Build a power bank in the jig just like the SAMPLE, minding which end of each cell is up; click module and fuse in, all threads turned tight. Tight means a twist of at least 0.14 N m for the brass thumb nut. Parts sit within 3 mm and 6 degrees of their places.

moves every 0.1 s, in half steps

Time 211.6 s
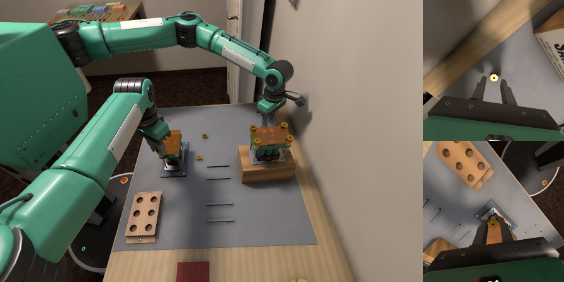C548 R450621349499600499411500546027e438557258 L545639391499600500426499433033e474568450

R499498498500438500500e500500500
R499498498500478500500
hold
R496498498500500500473
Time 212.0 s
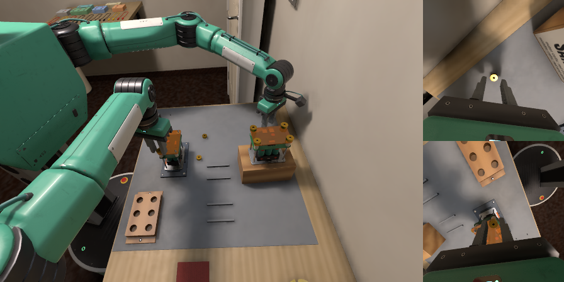C548 R450621349499600499404499529025e438557258 L545639391499600500426499433033e474568450

hold
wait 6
R496498498
hold
hold
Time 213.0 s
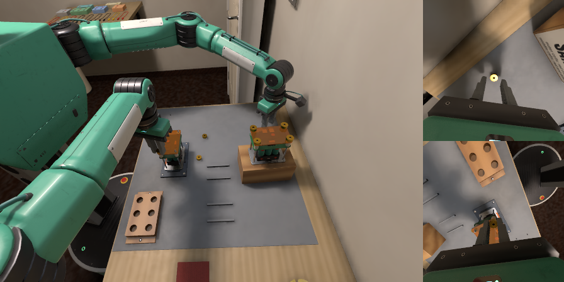C548 R450621349499600499404499529017e438557258 L545639391499600500426499433033e474568450

R496498498500548500500
R496498498500594500500
R496498498500608500500e500494500
R497498497500608500500
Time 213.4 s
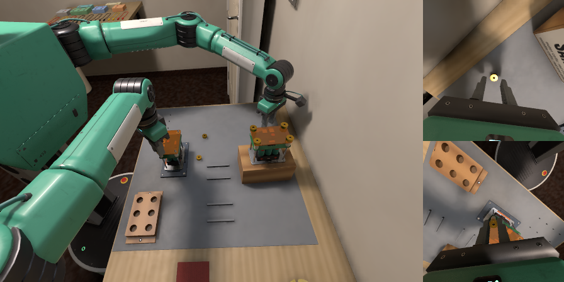C548 R450621349499600499434500575017e438556258 L545639391499600500426499433033e474568450

R497498497500608500500
R497498497500608500500
R497498497500610500500e500494503
R497498497500610500500
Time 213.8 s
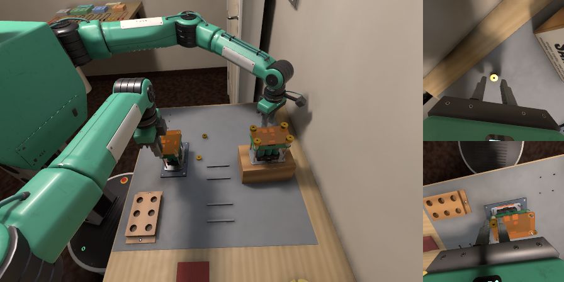C548 R450621349499600500500500600017e438555258 L545639392499600500426499433033e474568450

R497498497500608500500
R497498497498608501500
R497498497498610501500e501492504
R496498495499610498500
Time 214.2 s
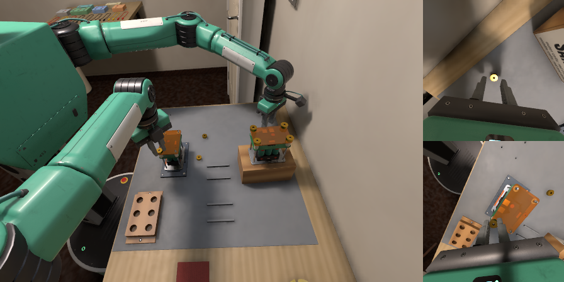C548 R450621349499600500581501559017e438554258 L545639391499600500426499433033e474568450

R495498497499608498500
R496498495498608501500e500490503
R497498497498610501500
R497498497500610500500
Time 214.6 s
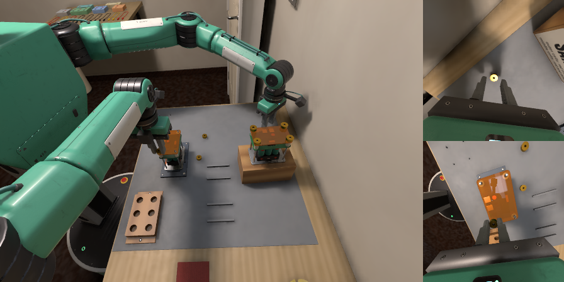C548 R450621349499600499598501480017e438552259 L545639391499600500426499433033e474568450

R497498497500608500500
R495498497500608500500
R495498497500610500500
R496498498500610500500e500488503
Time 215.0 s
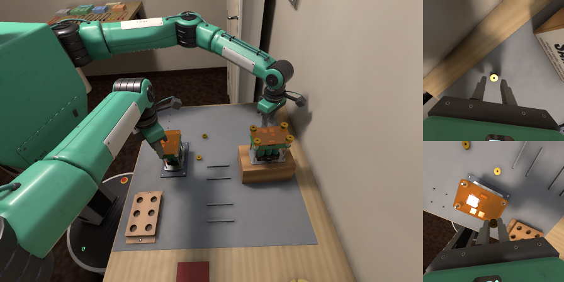C548 R450621349500600500551500414017e438551259 L545639391499600500426499433033e474568450

R497498497498610501500
R496498498498608501500
R496498498500608500500
R496498498500610500500e500488503
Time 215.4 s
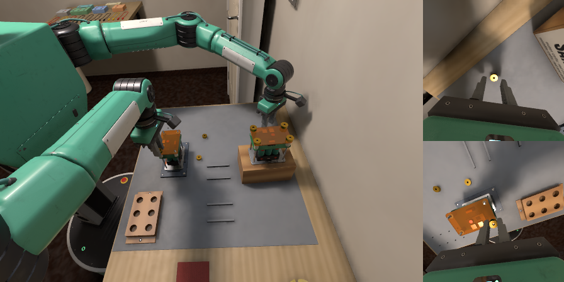C548 R450621349500600500471500404017e438549259 L545639391499600500426499433033e474568450

R496498498498610501500
R496498498498608501500
R496498498500608500500
R497498500500602500500e499486506
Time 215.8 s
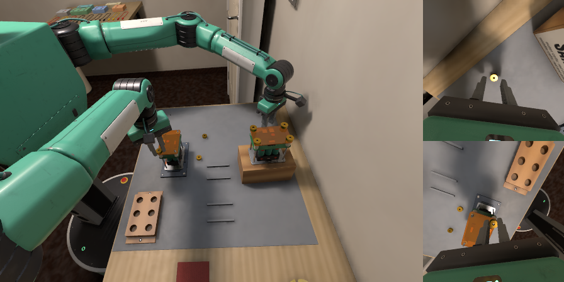C548 R450621349500600500410500457017e438547259 L545639391499600500426499433033e474568450

R497498500498564501500
hold
R497498500500502500500
hold
